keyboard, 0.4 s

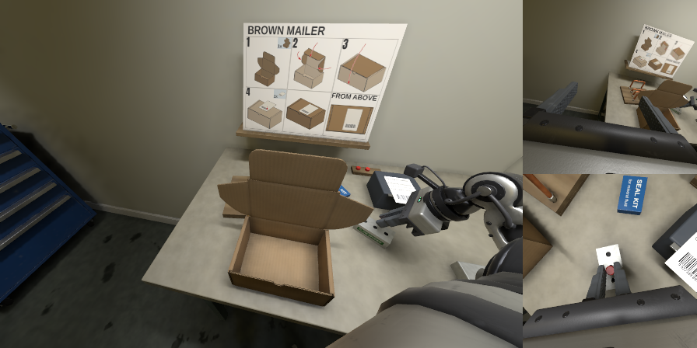R 326 400 261, -31 90 32, 71 -1 70, 15. L -375 94 60, 24 30 92, 97 -4 -23, 110. Base. Head -22 42. Camera 471, 0 67 74, 100 0 0

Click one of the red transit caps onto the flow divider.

R> a14 f4 w12 x15
